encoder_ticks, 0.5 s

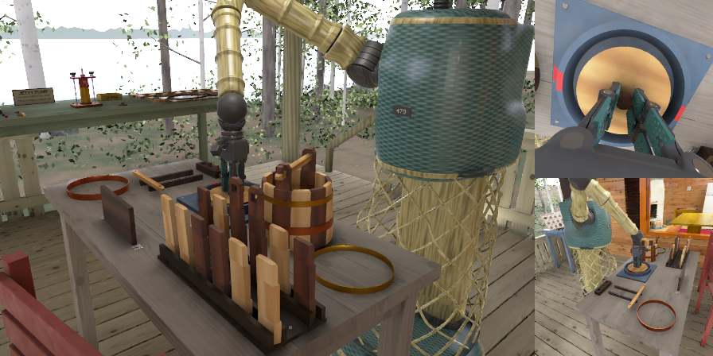R joints 132 37 20 121 -76 -41 59, 613 -280 841, 1 -1 -100, -5 -100 1, 22. Torso joints 624. Base. Camera 1326 688 1271, -63 -71 -32, -75 66 1
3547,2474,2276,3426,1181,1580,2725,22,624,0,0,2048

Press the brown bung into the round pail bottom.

3537,2472,2273,3423,1177,1588,2726,0,623,0,0,2048
